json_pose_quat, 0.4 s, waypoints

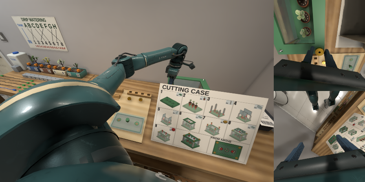R 329 -126 383, 0 0 -100, 0 100 0, 110. L 578 367 168, 0 0 -100, -91 -41 0, 35. Base. Head 53 38. Camera 82 68 541, 47 62 -62, 80 -61 0
{"right": {"position": [0.329, -0.126, 0.383], "rotation": [0.000, 0.000, -1.000, 0.000], "gripper": 0.110}, "left": {"position": [0.578, 0.367, 0.168], "rotation": [0.001, 0.839, -0.544, 0.002], "gripper": 0.035}, "base": [0.000, 0.000, 0.000], "head": [0.920, 0.671]}

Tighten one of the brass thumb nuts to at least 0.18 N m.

{"left": {"position": [0.578, 0.367, 0.169], "rotation": [0.000, 0.992, -0.123, 0.002]}}
